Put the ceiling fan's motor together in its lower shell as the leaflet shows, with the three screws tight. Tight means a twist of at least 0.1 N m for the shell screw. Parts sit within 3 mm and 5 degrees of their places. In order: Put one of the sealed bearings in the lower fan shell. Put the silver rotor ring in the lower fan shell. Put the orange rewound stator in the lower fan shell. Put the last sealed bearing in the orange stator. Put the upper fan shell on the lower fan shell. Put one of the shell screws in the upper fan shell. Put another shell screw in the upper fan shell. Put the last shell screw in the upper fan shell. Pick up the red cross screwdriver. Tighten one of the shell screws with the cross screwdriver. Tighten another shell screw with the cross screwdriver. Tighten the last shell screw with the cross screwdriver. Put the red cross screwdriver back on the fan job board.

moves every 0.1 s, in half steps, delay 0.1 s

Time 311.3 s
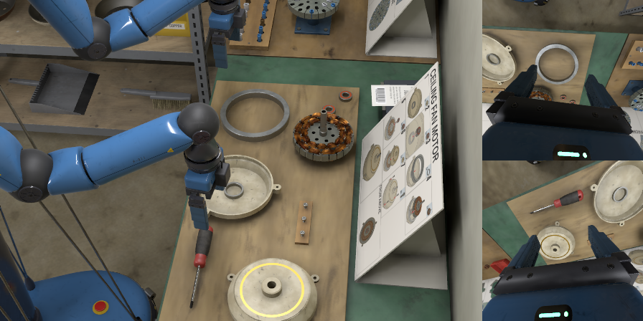C547 R468812504500600500528500596094e391769490 L476812623500600500528500596094e404776597

hold
R500504500 L500504500
R500516500e500516500 L500516500e500516500
R498524499e500528500 L498524499e500528500
R498520499e500524500 L498520499e500524500
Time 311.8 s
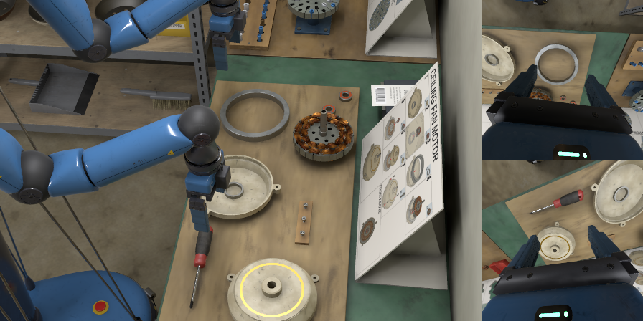C547 R468815504500600500528500596094e391772490 L476815623500600500528500596094e404779597

hold
hold
L500498500
hold
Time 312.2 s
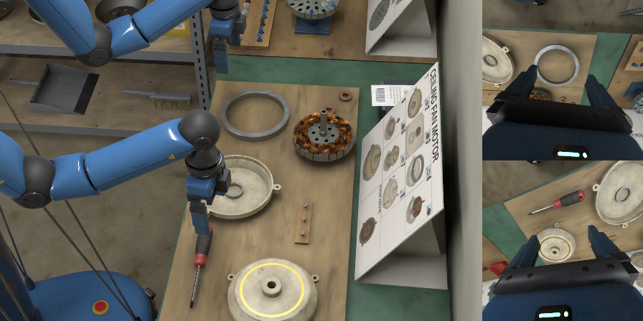C547 R468816504500600500528500596094e391773490 L476816623500600500528500596094e404780597

hold
B501501500
B504507502
B509516505
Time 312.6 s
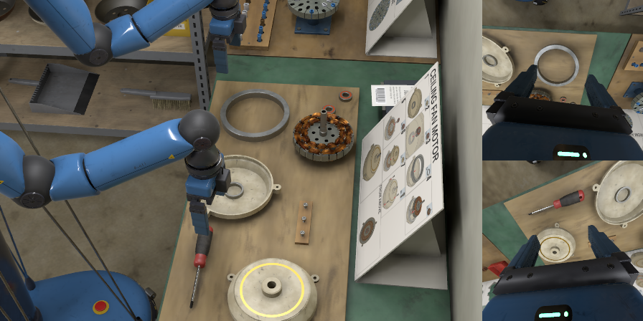C547 R469816504500600500528500596094e392773491 L477816624500600500528500596094e405780598

B514526507
B519535510
B524543512
B527549514
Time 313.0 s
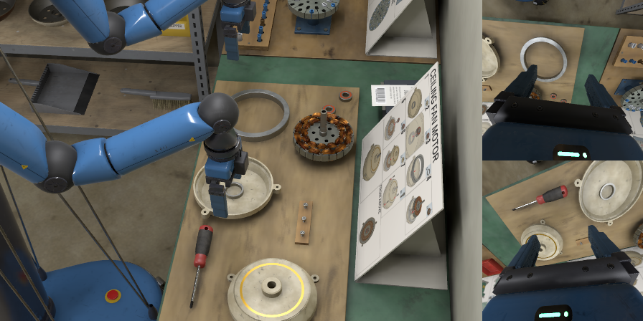C547 R482816520500600500525500597094e405773505 L486816640500600500525500597094e415780612

B529553515
B531555515
B531555516
B530554516
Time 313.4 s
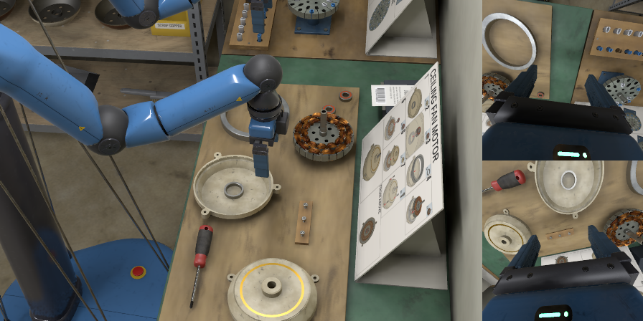C547 R503816547500600500520500598094e426773528 L501816667500600500520500598094e431780635

B528551514
B525546513
B522539512
B517531509
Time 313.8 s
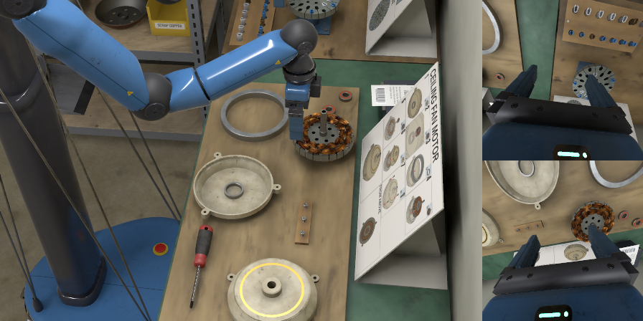C547 R519816571500600500516500599094e443773548 L513817691500600500516500599094e444780656

B512522506
B507512503
hold
hold
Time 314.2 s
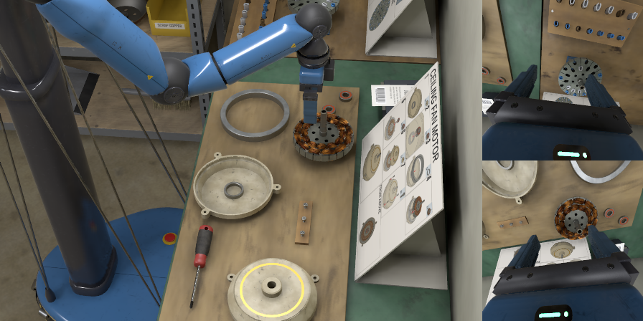C547 R524816578500600500515500599094e449773555 L516817698500600500515500599094e448780662

R497498495
hold
hold
hold
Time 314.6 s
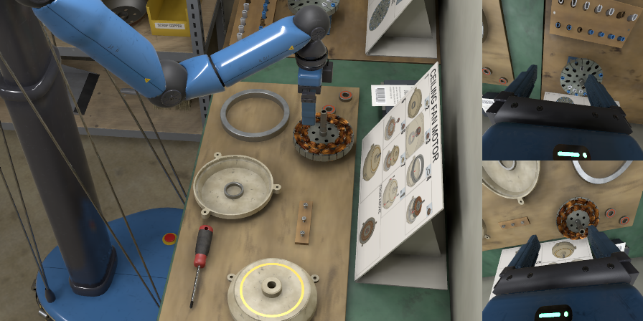C547 R523816577500600500515500599094e448773554 L515816697500600500515500599094e448780662

hold
hold
hold
R492502477500498500500 L504506476500506500460
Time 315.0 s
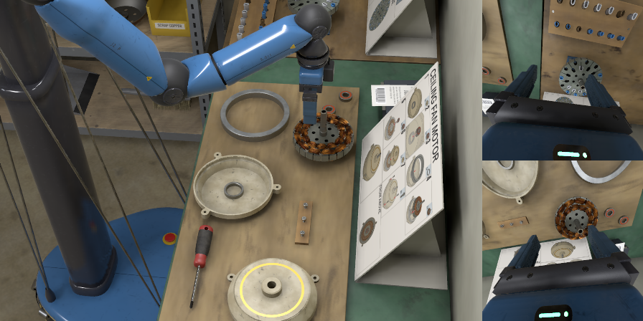C547 R523816578500600500515500599094e449773554 L516816698500600500515500599094e448780662

R485506455500496500500 L512518456500514500460
R480510433500496500500 L517528436500520500460
R476510419500494500500 L521532419500524500464
R471512412500492500500 L523534413500526500500
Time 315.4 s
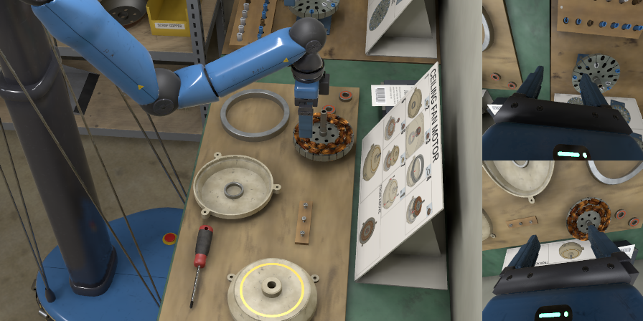C547 R519818564500600500511500599094e443777548 L519822684500600500529500596057e446781657

R472512410500492500500 L523534413500526500500
R471512412500494500500 L523534413498526499500
R471512414498494499500 L523534413499526498500
R473512412498492499500 L524536415499526498500
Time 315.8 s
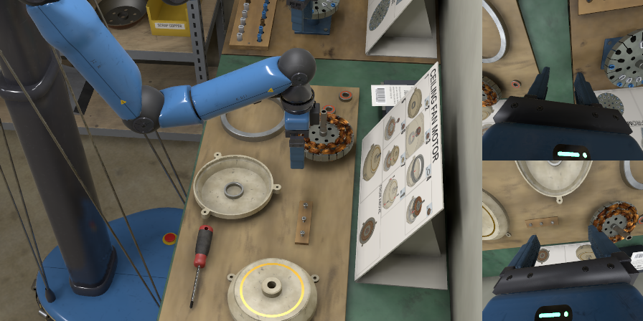C547 R512821544500600500506500600094e435780541 L524830664500600500548500588050e446782651

R473510412499492502500 L524536415500526500500
R473512412499494502500 L525534413500526500500
R471514412498494499500 L523534411498526499500
R471512412498494499500 L523534413498526499500
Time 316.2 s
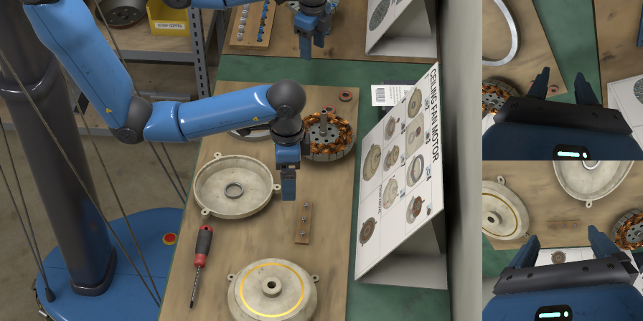C547 R506824524500600500500500600094e429782536 L529838645499600500565500576050e450781646

R473510414500494500500 L522534415498526499500
R478508428500494500500 L523534413498526499500
R482508444498494499500 L524534417499526498500
R488506460 L520532431501522498500
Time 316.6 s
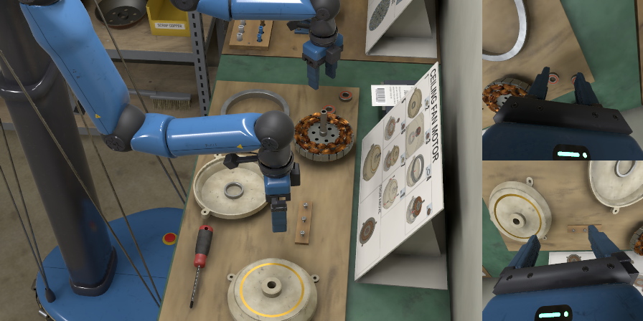C547 R501826508500600501495499600094e426783533 L535846626500600500579500562050e457778640

R492502475 L514528448500516500500
R497500489 L508522469498508499500
R499500498 L504518486498504499500
L501512496
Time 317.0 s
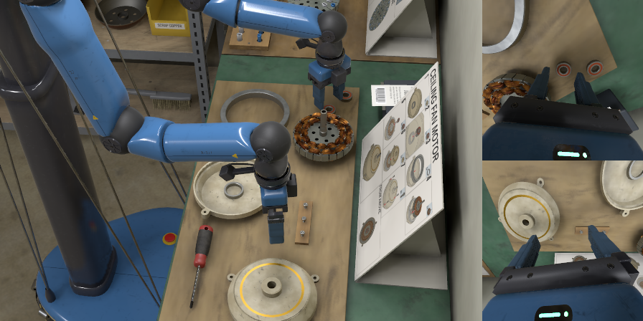C547 R500826505500600500495500600094e426783532 L537852618500600500583500555050e461775637

hold
hold
hold
L499512502
L501524504
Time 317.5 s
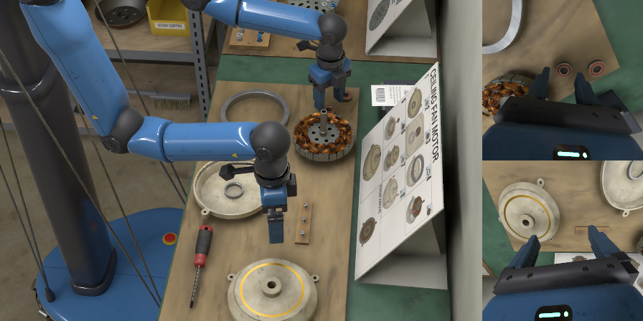C547 R500826505500600500495500600094e426783532 L537853618500600500584500555050e462775637

L503524505
L501518502
L498512499
L498508499500500500460
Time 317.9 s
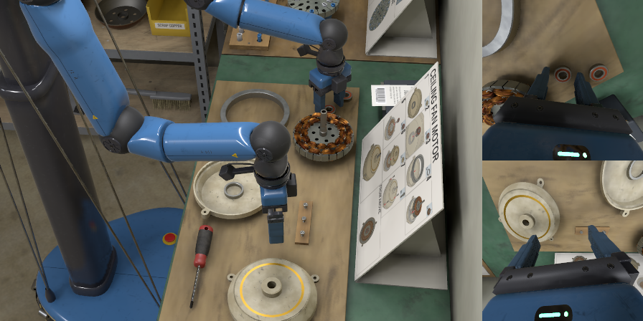C547 R500826505500600500495500600094e426783532 L537858618500600500584500555050e463774636

L500504500500500500460
L500500500501500498460
hold
L500500500500500500500
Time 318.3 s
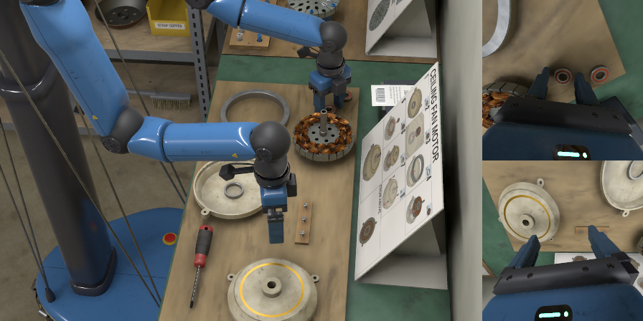C547 R500826505500600500495500600094e426783532 L537858618500600500584500555045e463774636

L500500500500500500462
hold
hold
L498496499
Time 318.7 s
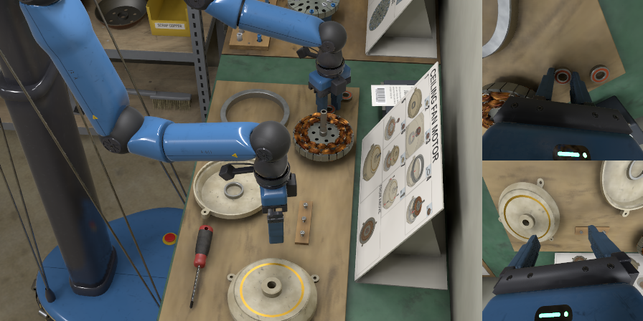C547 R500826505500600500495500600094e426783532 L537858618500600500584500555033e463774636

L497476497
L492454492
L480432480
L469422467
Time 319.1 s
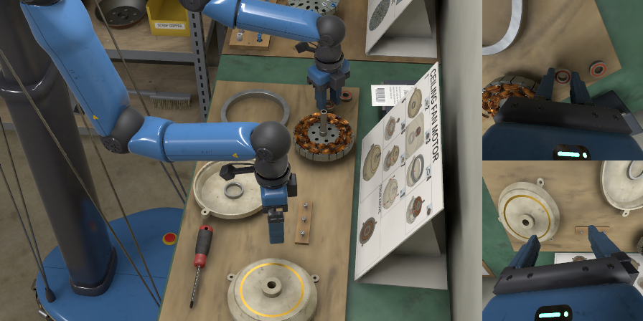C547 R500826505500600500495500600094e426783532 L535849616501600500584499555033e458777637

L455442451499500502500
L442470437
L434490429
L432498426
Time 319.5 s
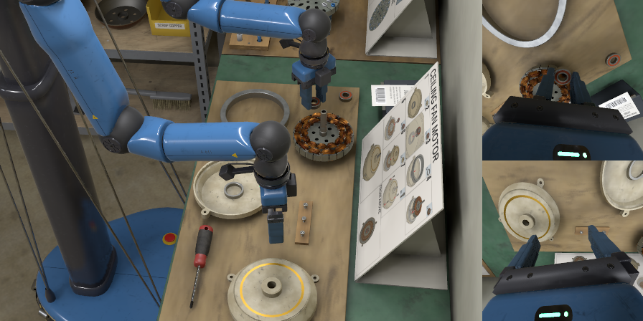C547 R500826505500600500495500600094e426783532 L523841603500600500584500555033e449780634

L432500426
L432500426
L432502426
L434504429
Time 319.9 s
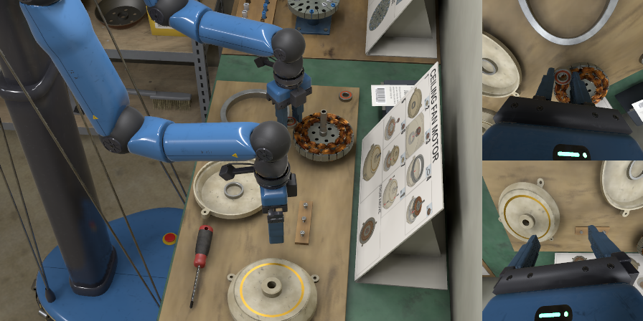C547 R500826505500600500495500600094e426783532 L508841587500600500584500555033e442782632

L434508429
L434516429
L434518429
L434516427
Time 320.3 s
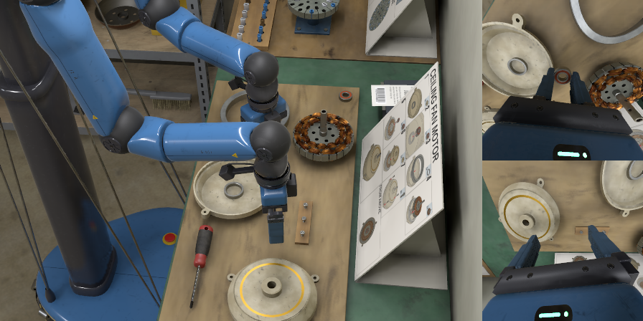C547 R500826505500600500495500600094e426783532 L493844571500600500584500555033e437782628

L434516427
L438518430
L448522445
L465524462
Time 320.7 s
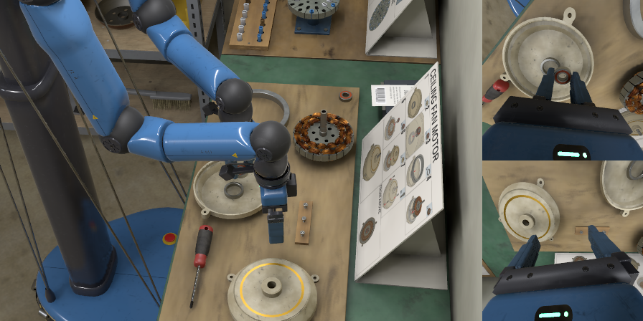C547 R500826505500600500495500600094e426783532 L479848556500600500584499555033e435781623

L481526478
L494522492
L500512500
hold
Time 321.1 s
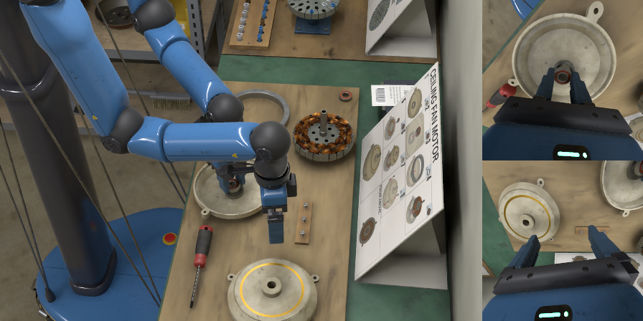C547 R500826505500600500495500600094e426783532 L477853553500600500584500555033e436781621

hold
hold
hold
L500502500
L502504501
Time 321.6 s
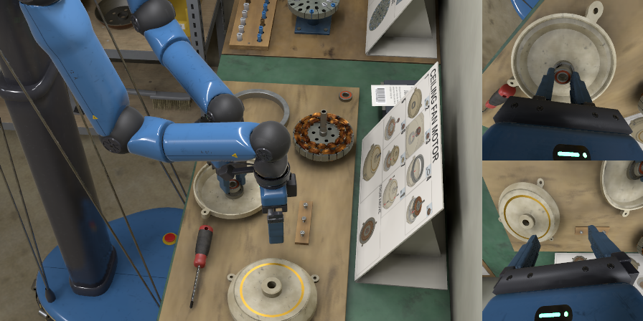C547 R500826505500600500495500600094e426783532 L477853553500600500584500555033e436781621

L502506501
L500510500
L500510500
L499510502
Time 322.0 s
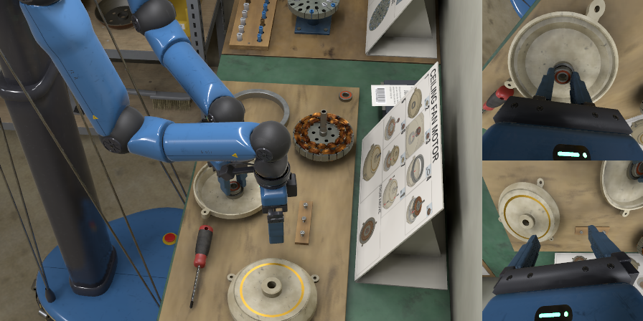C547 R500826505500600500495500600094e426783532 L477855553500600500584500555033e436780620

L499508502
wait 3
L500500500500500500518
hold
hold
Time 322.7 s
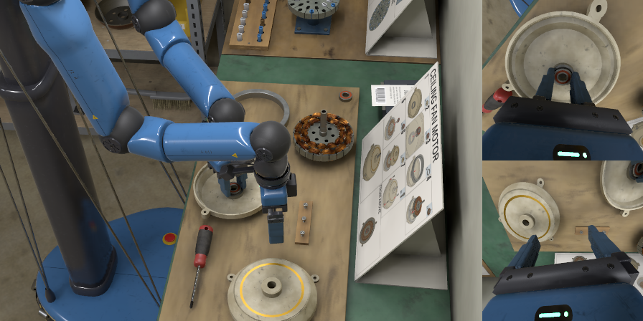C547 R500826505500600500495500600094e426783532 L477856554500600500584500555033e436780620

hold
R499500502500500500460 L500498500
R496504522500500500460 L499480502
R492510546500502500460 L500460508500498500481
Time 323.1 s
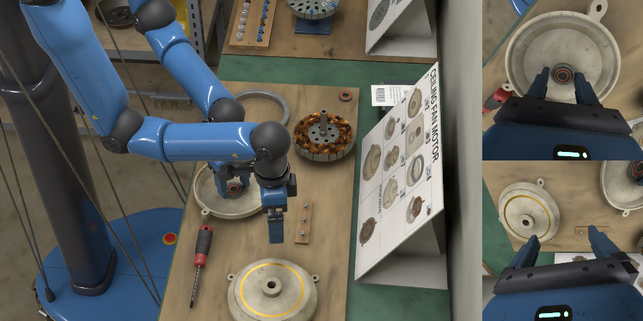C547 R500826505500600500495500600093e425783533 L477856554500600500584500555051e436781621

R489516572500504500460 L506462539500488500500
R486518592500506500460 L512476573500478500500
R484520599500506500500 L515490593500474500500
R484522601500506500500 L518496598502472501500
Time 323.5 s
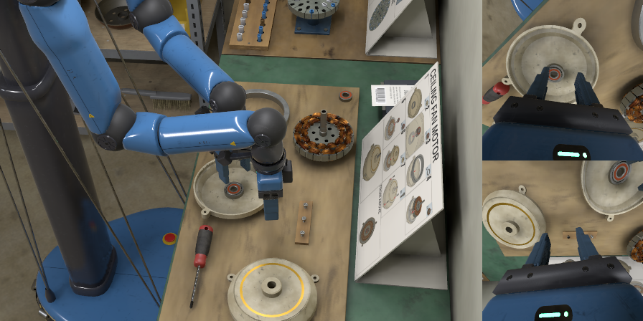C547 R498830522500600500498500600036e419785538 L479849564500600499577500564040e431784631

R484522599502506501500 L518498596502472501500
R485524597502506501500 L517498593500472500500
R487524598502506501500 L516500595500470500500
R485524597502506501500 L518500596502470501500
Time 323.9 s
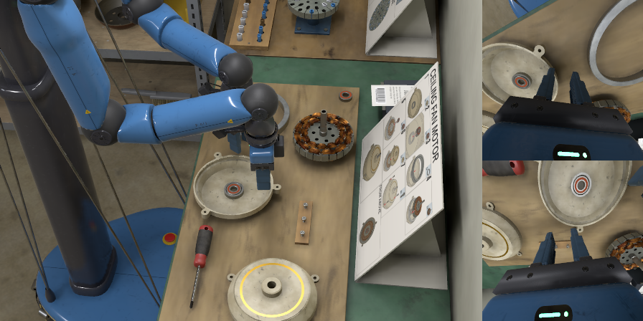C547 R494836545500600499503501600032e415785541 L483848586500600499561501579032e424786643

R484522599500506500500 L518498596502472499500
R486522600500506500500 L518498596502472499500
R486522600502506499500 L518498596502472501500
R486522600502506499500 L518498596500472500500
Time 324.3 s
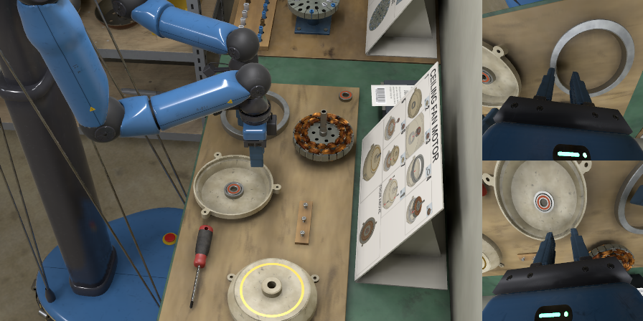C547 R491841567500600499508501600032e415785544 L487848607500600500542500591032e418786648

R487522598502506501500 L516498595501472498500
R487522596502506501500 L517500593502472499500
R488520584502506501500 L516502581502476501500
R491518566 L512504563502482501500
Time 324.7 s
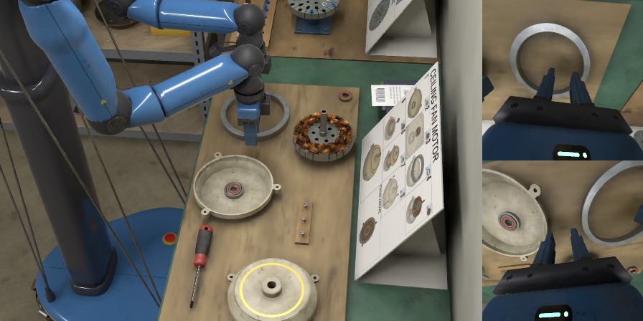C547 R488846588500600499512501599032e419784550 L491848628500600499522501598032e414786648

R496520540502502501500 L508510539502488501500
R499520518 L505516520
R498514506 L502512507502498499500
hold
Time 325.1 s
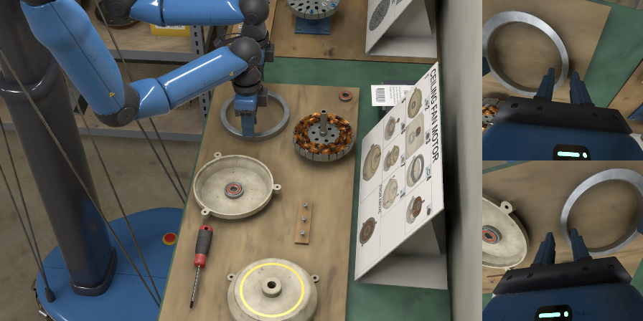C547 R487850596500600500514500599032e421783552 L493850636500600499514501599032e414786648

hold
hold
R501514502 L501514502
R501526502 L503528503
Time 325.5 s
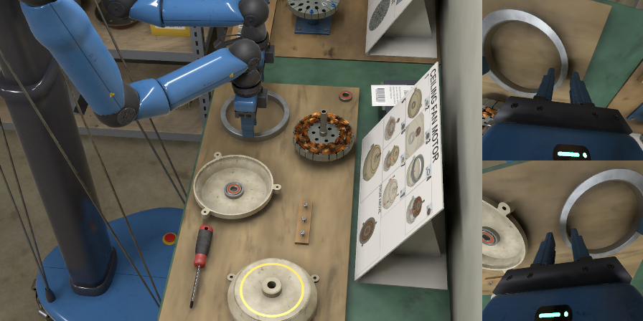C547 R487851596500600500514500599032e421783552 L492851635500600500514500599032e414786648

R501526502 L503526503
R502520501 L502520501
R500514500 L500514500
R500508500501500498468 L498508499500500500468
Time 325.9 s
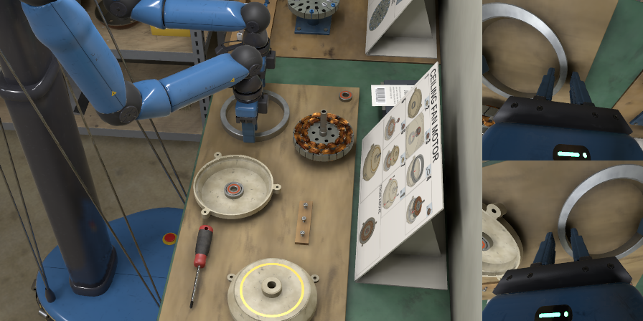C547 R487856596499600500514500599032e422783553 L493856636500600500514500599032e415786648

R500504500 L498504499
hold
hold
hold
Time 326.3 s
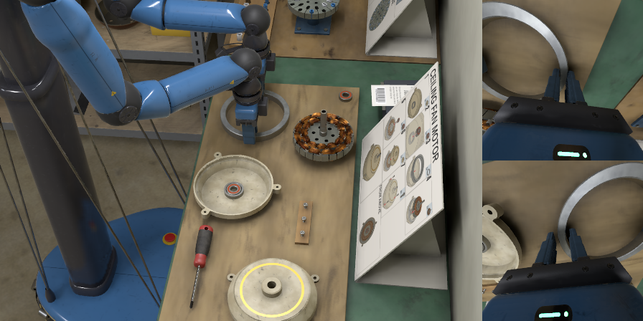C547 R487857596500600500514500599015e422783553 L493857636500600500514500599015e415786648

hold
R500496500 L500496500
R499478498 L501478498
R498454493 L500454492
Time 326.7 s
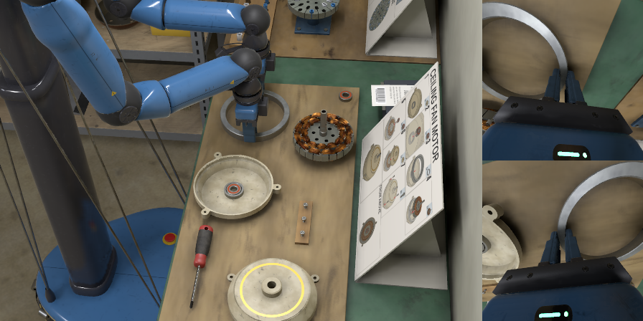C547 R487856596500600500515500599015e421783552 L493856636500600500514500599015e414786648

R493434478500500500500 L496434476
R490426458 L490426458
R487438439 L487438439
R482460425 L485458424
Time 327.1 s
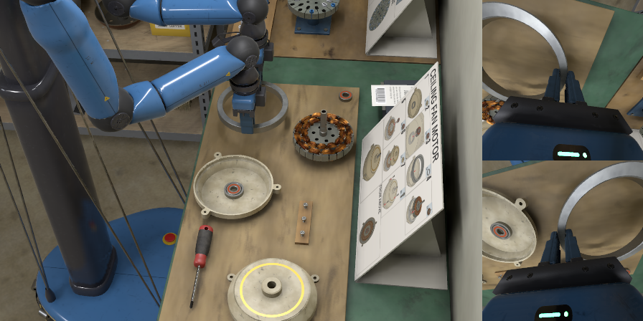C547 R486842587500600500514500599015e416785547 L491842627500600500514500599015e414786648

R481480416 L483478415
R482490412 L484492411
R482498411 L482500411
R480502410 L482504411
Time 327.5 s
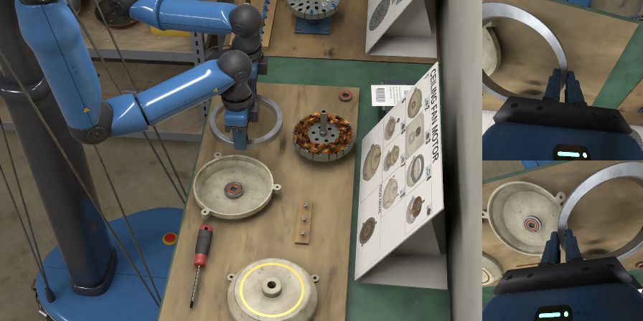C547 R482840568500600500515500599015e406786541 L487840608500600501514499599015e418786648

R480508412 L482510411
R480514412 L482514412
R480516412 L482514412
R481514414 L482514412
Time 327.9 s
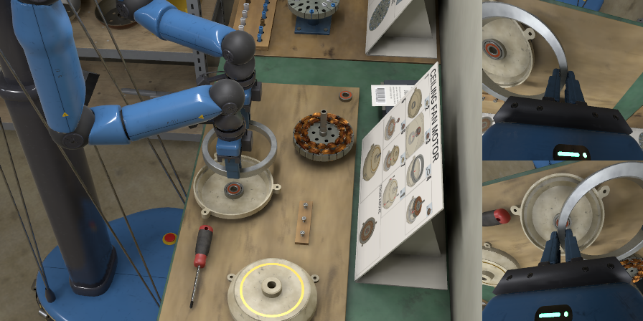C547 R477843548500600501515499599015e397786540 L483843588500600501514499599015e424786642

R484512428 L484512426
R488510443 L488510443
R491508463 L492506461
R493506478 L496504476
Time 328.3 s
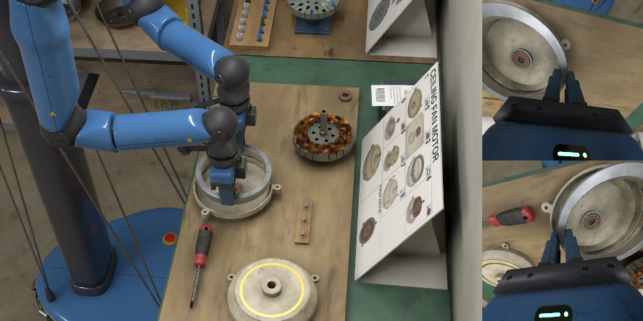C547 R475846535500600500515500599015e395785541 L480847575500600501514499599015e429785636

R497502489 L499500489
hold
hold
L500496500
R498500501 L500498500
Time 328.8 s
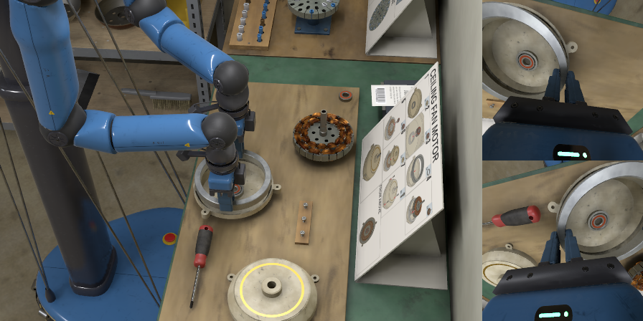C547 R474847534500600500515500599015e394785541 L480847573500600500514500599015e429785635

R498502501 L499500502
R498504501 L498504501
R498508501 L498506501
R498508501 L499508502
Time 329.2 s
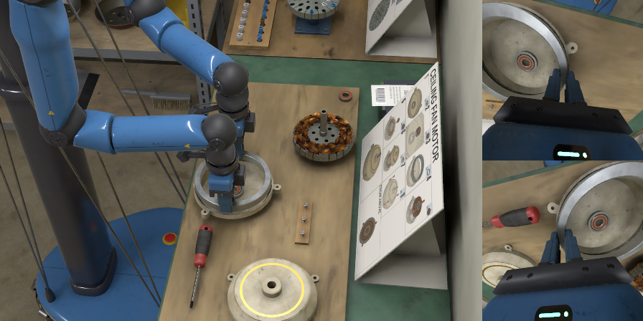C547 R474849534500600500515500599015e394785541 L480849574500600500514500599015e429785635

R498508499 L500508500
R500508500 L500506500
R500508500 L500506500
R498506499 L500506500
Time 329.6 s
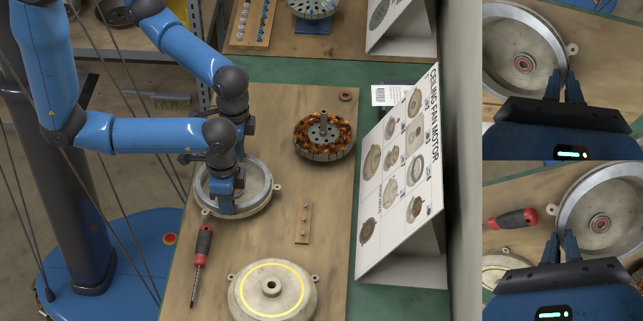C547 R474851534500600500515500599015e395785541 L480851574500600501514500599015e429785635

R498502499 L500502500
hold
hold
R498502501499498502513 L499502502499500502513
hold
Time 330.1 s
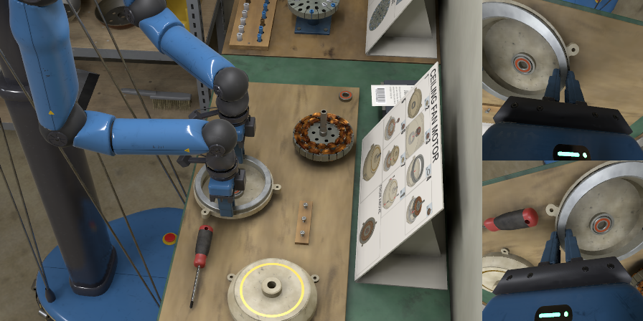C547 R474852534501600500515500599015e394785541 L480852574500600500514500599015e429785635

hold
hold
R500496500500500500508 L500496500
R505474503500500500500 L499474504
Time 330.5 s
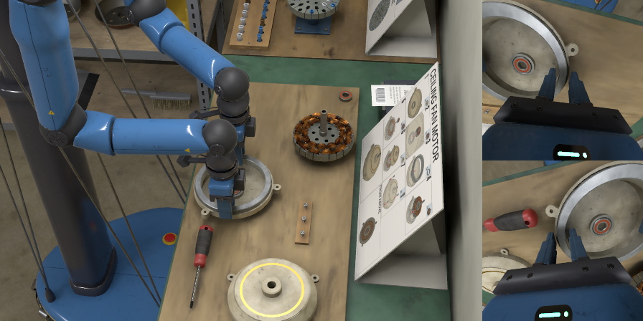C547 R474852534500600500515500599036e394785541 L480852574500600500514500599028e429785635

R512456511 L500454515500502500500
R536454534500498500500 L506452547500506500500
R561462557 L512458582500510500500
R573468569 L513464599500510500500
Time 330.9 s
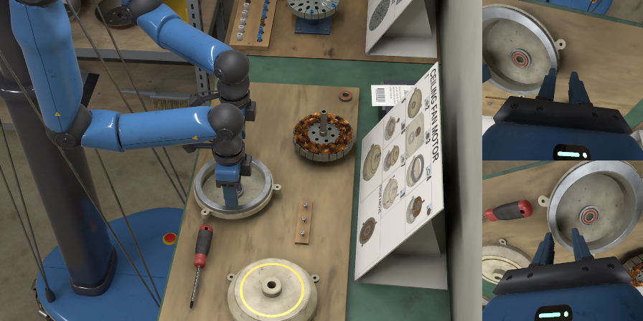C547 R482843541500600500514500599036e402786540 L481842584500600500518500598028e425786641

R574470571500498500500 L515466601500510500500
R574470571 L513466599500510500500
R572470571502498501500 L513466599502512499500
R573470569502498501500 L513466599502512499500
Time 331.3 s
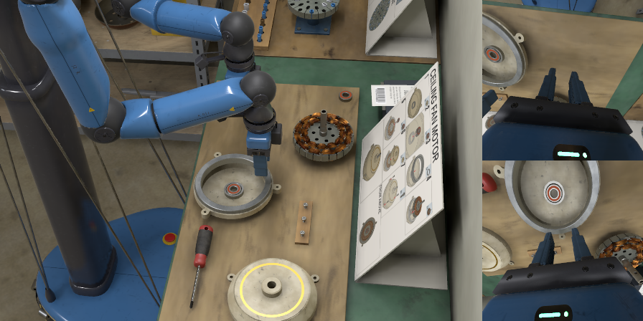C547 R499836557500600500512500599036e420784543 L484834606500600499526501596028e417786648

R573470569500498500500 L513466594502510501500
R572470571 L512470582502508501500
R572470571 L509478567502508499500
R573470569502498499500 L506484547502506499500
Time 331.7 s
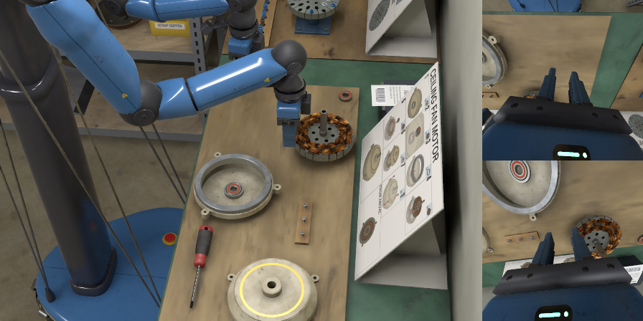C547 R515830572500600499512501599036e439778551 L487828624500600499533501594028e413786649

R572472566 L503490530
R561478557500498500500 L500496515
R548486546500498500500
R528500528
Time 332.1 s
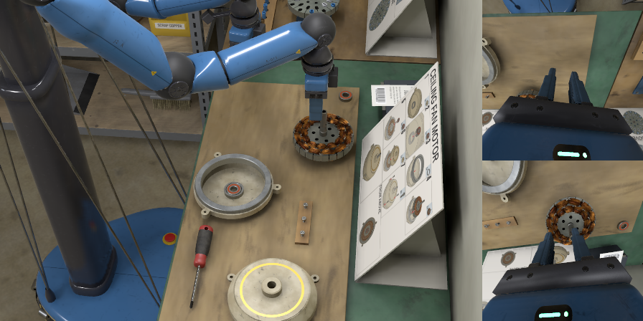C547 R529825585499600499510501599036e454768558 L487826628500600500534500594028e412786649

R513512514
R505510505
R502502501
hold
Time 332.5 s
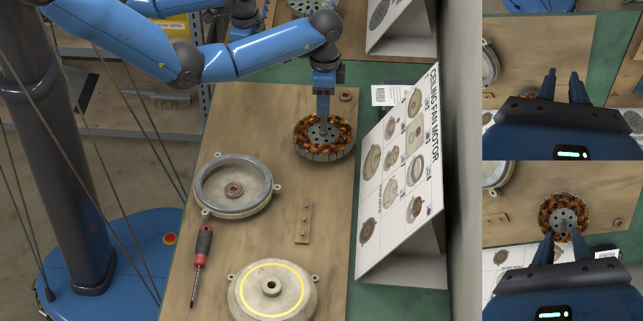C547 R531827587500600500510500600036e456767560 L487826628500600500534500594028e412786649

hold
R500522500
R501544502
R501550502
